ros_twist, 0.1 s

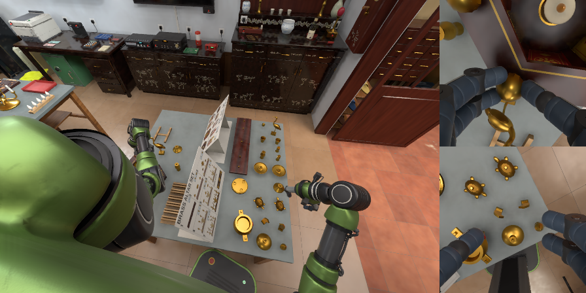R 463 -126 1147, 17 -2 -99, -9 -100 0, 53, tips 0 -36 145, 12 35 146, -12 34 146. L 410 687 984, 8 -12 -99, -56 82 -14, 13, tips 0 15 144, 12 -13 146, -12 -17 147. Base. Head 28 53. Camera 99 37 1820, 53 28 -80, 47 -88 0

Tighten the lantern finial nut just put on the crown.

right_twist: {linear: {x: 0.000, y: 0.000, z: 0.000}, angular: {x: 0.00, y: 0.00, z: 0.00}}
right_gripper: {position: 0.053}
right_thumb: {thumb_x: 0.000, thumb_y: 0.000, thumb_z: 0.000}
right_index: {index_x: 0.000, index_y: 0.000, index_z: 0.000}
right_middle: {middle_x: 0.000, middle_y: 0.000, middle_z: 0.000}
left_twist: {linear: {x: -0.002, y: -0.003, z: -0.007}, angular: {x: -0.02, y: 0.04, z: -0.14}}
left_gripper: {position: 0.000}
left_thumb: {thumb_x: 0.000, thumb_y: 0.000, thumb_z: 0.000}
left_index: {index_x: 0.000, index_y: 0.000, index_z: 0.000}
left_middle: {middle_x: 0.000, middle_y: 0.000, middle_z: 0.000}
cmd_vel: {linear: {x: 0.000, y: 0.000}, angular: {z: 0.00}}
head: {pan: 0.00, tilt: 0.00}
